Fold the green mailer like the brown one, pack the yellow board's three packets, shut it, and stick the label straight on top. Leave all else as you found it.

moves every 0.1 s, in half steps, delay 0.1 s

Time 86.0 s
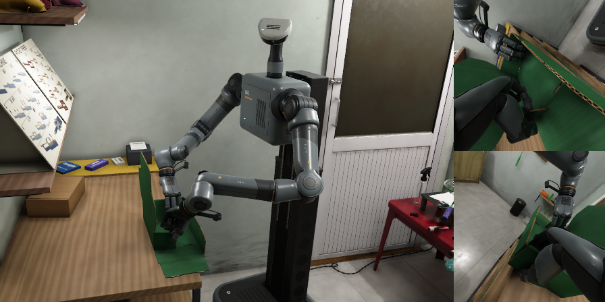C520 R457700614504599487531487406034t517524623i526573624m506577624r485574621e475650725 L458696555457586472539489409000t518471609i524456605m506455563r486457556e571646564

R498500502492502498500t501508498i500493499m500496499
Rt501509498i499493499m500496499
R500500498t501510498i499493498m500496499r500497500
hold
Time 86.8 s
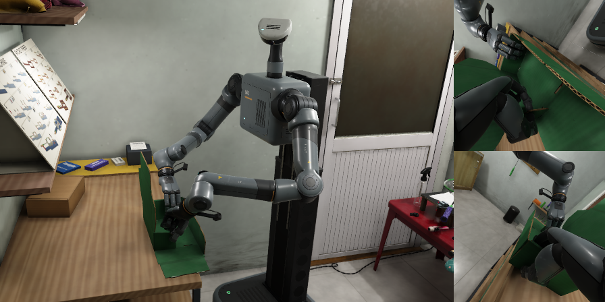C520 R456700615507597478529477407023t517529622i525568624m506570623r485569621e477651728 L458696555457586472539489409000t518471609i524456605m506455563r486457556e571646564

Rt501516495i499489497m500496499
R500500500496500498500t502517495m500495499
R500498500496500498500t502518495i499488497r500496499
R500498500496500498500t502519494i499488497
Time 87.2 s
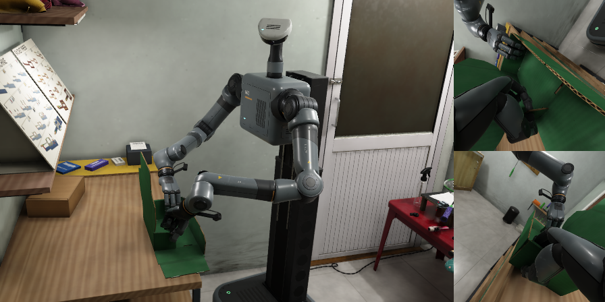C520 R456700615507597477529475408021t517530622i525567624m506569624r485569621e478651729 L458696555457586472539489409000t518471609i524456605m506455563r486457556e571646564

R500500500t502520493i499487496m500495498r500496499
R500500500498500500500t502521493i499486496m500494498r500496499
Rt502521493i499486496r500496499
Rt502522492m500495499
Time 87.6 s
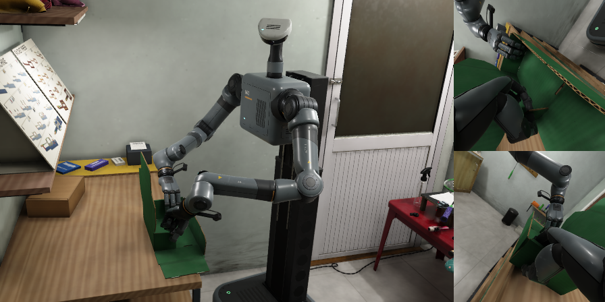C520 R456700615508596475529474408016t517533622i525565624m506566623r486567620e478651729 L458696555457586472539489409000t518471609i524456605m506455563r486457556e571646564

Rt503522492i499486496m500495499r500496500
Rt503523491i499486496m500495499
Rt503524490i499486495m500495498r500496500
Rt503524490m500495499r500496499
